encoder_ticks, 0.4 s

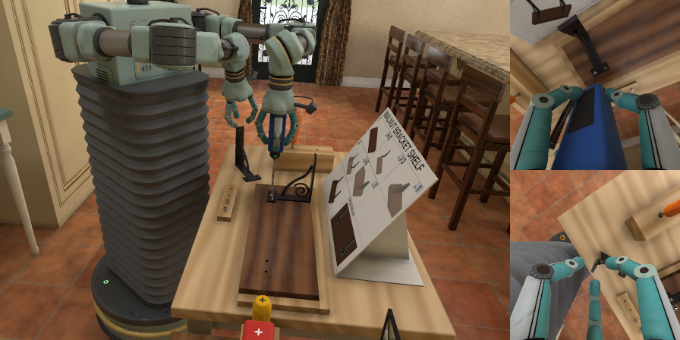R joints 96 -3 -98 111 -109 75 -63, 302 158 167, -10 27 -96, 90 -38 -20, 37, tips 0 -27 146, 23 13 146, -23 13 147. L joints 92 19 -89 88 -126 113 -18, 528 58 189, 0 1 -100, 63 -77 -1, 39, tips 0 24 145, 25 -14 146, -26 -15 145. Torso joints 383. Base. Camera 1072 -673 589, -57 68 -47, 75 66 4
3143,2016,931,3317,804,2897,1336,37,0,-27,146,23,13,146,-23,13,147,3091,2261,1038,3049,619,3328,1842,39,0,24,145,25,-14,146,-26,-15,145,383,0,0,2048

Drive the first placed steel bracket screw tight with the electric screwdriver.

3143,2016,931,3317,804,2896,1336,37,0,-27,146,23,13,146,-23,13,147,3086,2258,1036,3040,617,3322,1838,25,0,3,135,-18,2,116,16,1,117,384,0,0,2048
